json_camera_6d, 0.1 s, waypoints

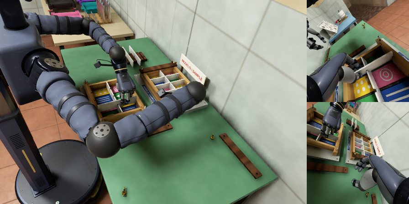R 94 40 891, -9 73 68, -3 -69 73, 30, tips 15 24 124, 24 69 125, 6 69 125, -10 40 66, -21 39 60. L -147 -7 1045, -10 76 65, -47 -61 64, 1, tips 14 -39 125, 24 -54 126, 6 -55 125, -10 -43 56, -22 -42 51. Base. Camera 801, 9 -73 -68
{"right": {"position": [0.094, 0.040, 0.891], "rotation": [-0.995, -0.045, -0.085, -0.032, -0.685, 0.728], "gripper": 0.030, "thumb": [0.015, 0.024, 0.124], "index": [0.024, 0.069, 0.125], "middle": [0.006, 0.069, 0.125], "ring": [-0.010, 0.040, 0.066], "little": [-0.021, 0.039, 0.060]}, "left": {"position": [-0.147, -0.007, 1.045], "rotation": [-0.875, 0.246, -0.417, -0.475, -0.607, 0.637], "gripper": 0.001, "thumb": [0.014, -0.039, 0.125], "index": [0.024, -0.054, 0.126], "middle": [0.006, -0.055, 0.125], "ring": [-0.010, -0.043, 0.056], "little": [-0.022, -0.042, 0.051]}, "base": [0.000, 0.000, 0.000]}

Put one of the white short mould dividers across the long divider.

{"right": {"position": [0.094, 0.039, 0.891], "rotation": [-0.995, -0.041, -0.088, -0.037, -0.682, 0.730], "gripper": 0.030, "thumb": [0.015, 0.024, 0.124], "index": [0.024, 0.069, 0.125], "middle": [0.006, 0.069, 0.125], "ring": [-0.010, 0.040, 0.066], "little": [-0.022, 0.039, 0.059]}, "left": {"position": [-0.148, 0.000, 1.051], "rotation": [-0.878, 0.243, -0.412, -0.468, -0.613, 0.637], "gripper": 0.000, "thumb": [0.015, -0.046, 0.123], "index": [0.023, -0.049, 0.124], "middle": [0.006, -0.052, 0.124], "ring": [-0.010, -0.043, 0.056], "little": [-0.022, -0.042, 0.051]}, "base": [0.000, 0.000, 0.000]}
